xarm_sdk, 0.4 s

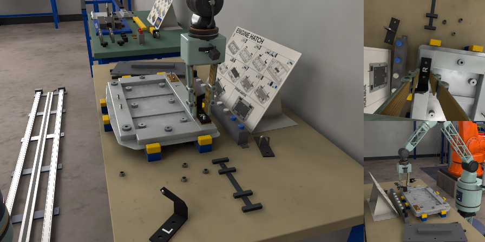R 790 45 90, -1 0 -100, -100 0 1, 35. Camera 468 -841 558, 24 84 -48, 96 -28 0
arm.set_servo_cartesian([790.3, 45.0, 89.7, 179.7, -0.1, -90.2])
arm.set_gripper_position(171)

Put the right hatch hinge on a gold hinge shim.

arm.set_servo_cartesian([789.7, 45.3, 87.6, 179.9, -0.1, -90.2])
arm.set_gripper_position(240)
